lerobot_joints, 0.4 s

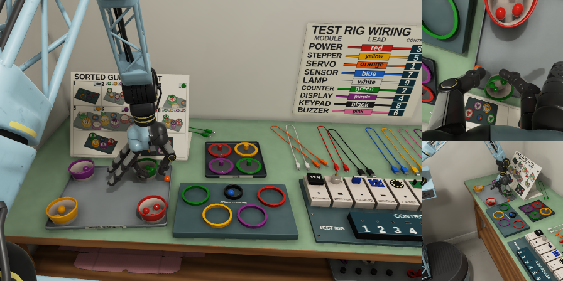R joints 4 48 6 105 -14 27 -98, 708 -2 64, 1 -3 -100, -35 94 -3, 28, tips 0 -27 176, 30 123 159, 0 24 178, -30 124 158. Torso joints 590. Camera -47 -240 679, 84 7 -54, 9 -100 1
{"j1.pos": 4.1, "j2.pos": 48.1, "j3.pos": 6.2, "j4.pos": 105.2, "j5.pos": -14.3, "j6.pos": 27.1, "j7.pos": -97.8, "grip.pos": 18, "thumb_x.pos": 0.0, "thumb_y.pos": -26.6, "thumb_z.pos": 175.9, "index_x.pos": 30.3, "index_y.pos": 122.6, "index_z.pos": 158.9, "middle_x.pos": 0.0, "middle_y.pos": 24.2, "middle_z.pos": 178.1, "ring_x.pos": -30.3, "ring_y.pos": 123.9, "ring_z.pos": 157.8, "t1.pos": 589.7}

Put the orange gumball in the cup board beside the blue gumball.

{"j1.pos": 8.9, "j2.pos": 50.2, "j3.pos": 8.8, "j4.pos": 101.3, "j5.pos": -18.2, "j6.pos": 29.2, "j7.pos": -107.1, "grip.pos": 18, "thumb_x.pos": 0.0, "thumb_y.pos": -26.8, "thumb_z.pos": 175.9, "index_x.pos": 30.3, "index_y.pos": 125.7, "index_z.pos": 155.8, "middle_x.pos": 0.0, "middle_y.pos": 24.3, "middle_z.pos": 178.1, "ring_x.pos": -30.3, "ring_y.pos": 125.9, "ring_z.pos": 156.4, "t1.pos": 589.7}
